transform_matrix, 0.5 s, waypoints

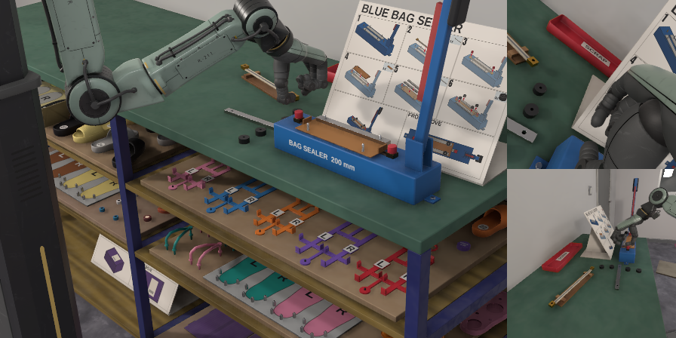R 512 -147 94, 5 1 -100, 100 0 5, 11, tips 22 35 129, 23 78 130, 7 52 89, -13 48 80. Base. Camera -673 -1318 795, 59 66 -46, 73 -68 -5
matrix: 0.001 0.999 0.048 0.512 1.000 -0.001 0.006 -0.147 0.006 0.048 -0.999 0.094; gripper: 0.011; thumb: 0.022 0.035 0.129; index: 0.023 0.078 0.130; middle: 0.007 0.052 0.089; ring: -0.013 0.048 0.080
base: 0.000 0.000 0.000

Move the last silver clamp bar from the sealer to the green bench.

matrix: 0.006 1.000 0.031 0.512 1.000 -0.006 0.000 -0.280 0.000 0.031 -1.000 0.093; gripper: 0.010; ring: -0.014 0.048 0.079
